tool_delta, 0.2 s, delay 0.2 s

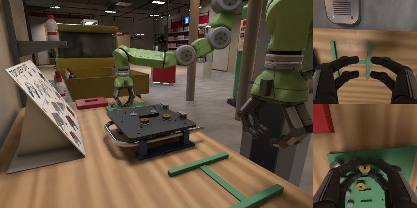R -167 287 993, 0 100 0, 92 0 40, 16, tips 18 -16 147, 18 16 146, -18 15 147, -18 -16 147. L 239 189 377, 0 100 0, 47 0 -88, 24, tips 18 20 131, 18 -20 131, -18 -20 131, -18 20 130. Base. Camera 302, 0 28 96, 100 0 0

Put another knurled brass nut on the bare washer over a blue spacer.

R500500500500500500491t500505500i500496500m500495500r500505500 L500500500500500500501t500501499i500500500m500499500r500501500 B500500500
